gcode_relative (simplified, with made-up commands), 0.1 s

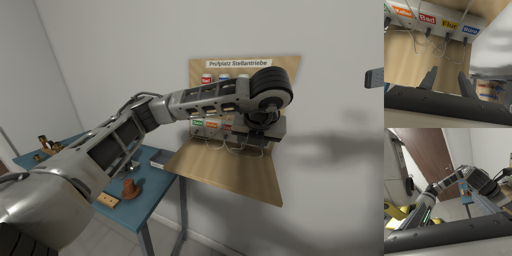R 310 -65 343, -28 93 -25, 96 25 -13, 110. L 500 81 138, 56 10 -82, 17 -99 0, 50. Base. Camera 118 50 342, 77 49 -41, 54 -84 0

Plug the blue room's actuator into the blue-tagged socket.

T2 G91 G1 X-0.3 Y0.3 Z0.2
